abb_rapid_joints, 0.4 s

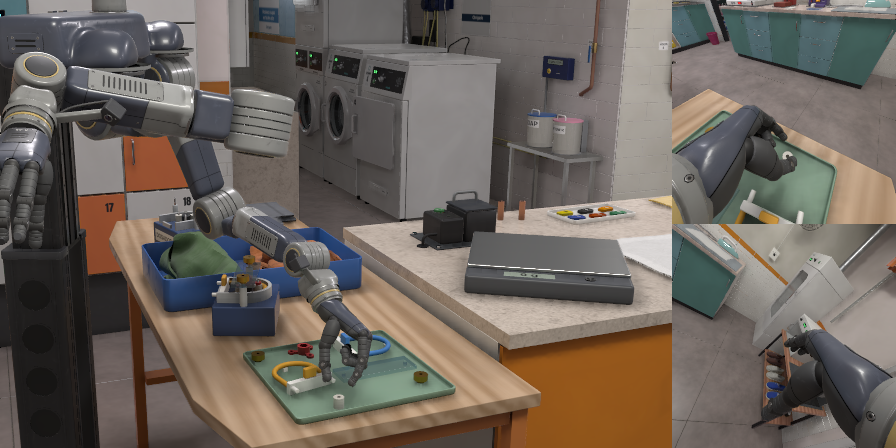R joints 37 90 75 123 -43 -86 -76, 82 -629 424, 0 -34 -94, 14 -93 34, 96, tips 15 -12 123, 21 106 124, 4 106 125, -13 107 122, -28 104 102. L joints -24 27 -30 56 23 -32 36, 453 -224 61, -19 -54 -82, -94 33 0, 17, tips 15 -25 124, 15 -70 126, 7 -44 74, -10 -40 66, -22 -39 59. Torso joints 706. Base. Camera 451 -1596 699, 0 97 -26, 100 1 1
T_ROB_R: MoveAbsJ [36.6,90.2,75.5,123.1,-43.4,-85.6,-75.5], vmax, fine, tool0;
T_ROB_R: g_MoveTo 96.0;
T_ROB_R: Set_thumb [15.0,-12.0,123.1];
T_ROB_R: Set_index [21.1,105.7,124.2];
T_ROB_R: Set_middle [4.0,106.3,125.3];
T_ROB_R: Set_ring [-12.5,106.7,121.6];
T_ROB_R: Set_little [-28.1,104.4,102.2];
T_ROB_L: MoveAbsJ [-24.4,27.5,-30.0,56.4,23.2,-32.4,36.1], vmax, fine, tool0;
T_ROB_L: g_MoveTo 16.9;
T_ROB_L: Set_thumb [15.3,-24.7,124.2];
T_ROB_L: Set_index [14.6,-69.6,126.0];
T_ROB_L: Set_middle [6.5,-43.6,73.7];
T_ROB_L: Set_ring [-9.5,-40.0,65.6];
T_ROB_L: Set_little [-21.5,-39.2,59.4];
Set_torso [706.1];
Set_base [0.0,0.0,0.0];

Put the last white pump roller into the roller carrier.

T_ROB_L: MoveAbsJ [-24.6,27.7,-30.3,53.7,25.3,-29.8,34.4], vmax, fine, tool0;
T_ROB_L: g_MoveTo 17.4;
T_ROB_L: Set_thumb [15.5,-25.1,124.2];
T_ROB_L: Set_index [14.5,-69.2,125.9];
T_ROB_L: Set_middle [6.4,-43.9,73.5];
T_ROB_L: Set_ring [-9.6,-40.5,65.4];
T_ROB_L: Set_little [-21.4,-39.2,59.1];
Set_base [-0.2,0.2,0.0];
